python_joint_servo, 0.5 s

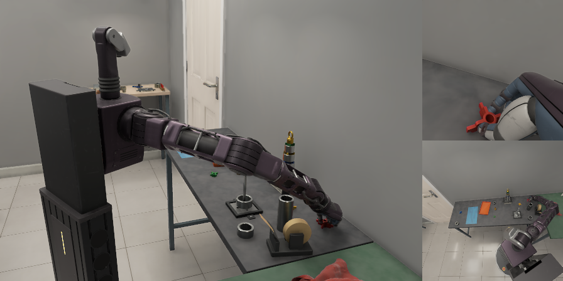R joints 79 80 -117 62 133 -15 5, 468 -573 821, 25 30 -92, 76 -65 0, 4, tips 13 27 104, 13 51 105, 5 37 60, -9 34 53, -18 33 48. Torso joints 638. Base. Camera -556 -993 1478, 69 64 -34, 68 -74 1
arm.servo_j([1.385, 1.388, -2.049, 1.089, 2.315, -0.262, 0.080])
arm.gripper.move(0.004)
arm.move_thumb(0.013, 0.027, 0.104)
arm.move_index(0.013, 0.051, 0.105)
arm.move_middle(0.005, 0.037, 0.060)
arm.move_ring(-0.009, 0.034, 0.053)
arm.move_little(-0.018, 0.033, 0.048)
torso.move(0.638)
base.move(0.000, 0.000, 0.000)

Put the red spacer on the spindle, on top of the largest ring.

arm.servo_j([1.741, 1.534, -2.066, 1.272, 1.784, -0.522, 0.466])
arm.gripper.move(0.000)
arm.move_thumb(0.013, 0.033, 0.102)
arm.move_index(0.014, 0.044, 0.103)
arm.move_middle(0.005, 0.037, 0.055)
arm.move_ring(-0.009, 0.034, 0.050)
arm.move_little(-0.017, 0.033, 0.045)
